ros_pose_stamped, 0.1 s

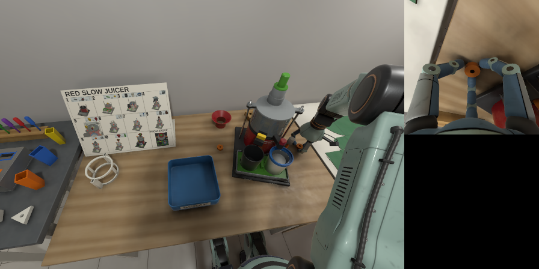R 425 -331 14, 0 0 -100, -1 100 0, 34, tips 0 -25 146, 22 13 146, -21 13 146. Base. Head -8 51. Camera 56 200 644, 62 -9 -78, -14 -99 0
pose: {position: {x: 0.4248, y: -0.3310, z: 0.0141}, orientation: {x: -0.006, y: 1.000, z: 0.000, w: 0.000}}
gripper: {position: 0.0338}
thumb: {thumb_x: 0.0000, thumb_y: -0.0245, thumb_z: 0.1460}
index: {index_x: 0.0223, index_y: 0.0125, index_z: 0.1459}
middle: {middle_x: -0.0212, middle_y: 0.0125, middle_z: 0.1457}
base: {forward: 0.0000, left: 0.0000, turn_left: 0.000}
head: {pan: -0.139, tilt: 0.890}

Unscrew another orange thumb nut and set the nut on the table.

pose: {position: {x: 0.4248, y: -0.3310, z: 0.0200}, orientation: {x: -0.006, y: 1.000, z: 0.000, w: 0.000}}
gripper: {position: 0.0347}
thumb: {thumb_x: 0.0000, thumb_y: -0.0250, thumb_z: 0.1461}
index: {index_x: 0.0227, index_y: 0.0125, index_z: 0.1461}
middle: {middle_x: -0.0215, middle_y: 0.0132, middle_z: 0.1459}
base: {forward: -0.0002, left: -0.0001, turn_left: 0.000}
head: {pan: -0.136, tilt: 0.890}
